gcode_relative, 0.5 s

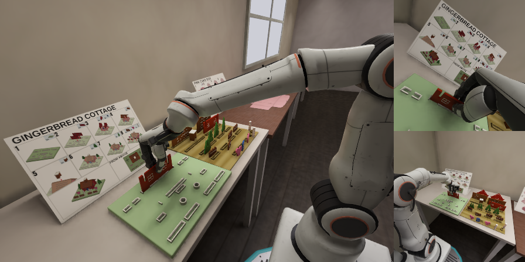R 613 129 69, 7 1 -100, 100 -6 7, 2, tips 21 53 177, 34 75 178, 9 77 178, -15 61 79, -31 60 72. Base. Camera 177 470 482, 51 -73 -46, -83 -56 -5

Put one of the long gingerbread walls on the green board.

G91 G1 X-0.1 Y0.0 Z1.0 A0.0 B0.0 C0.0 S10.8
M100 (thumb) -0.8 -11.1 2.1
M100 (index) 0.6 10.2 1.4
M100 (middle) 0.2 7.8 1.6
M100 (ring) 0.2 -0.8 1.2
M100 (little) -0.3 -0.5 1.0
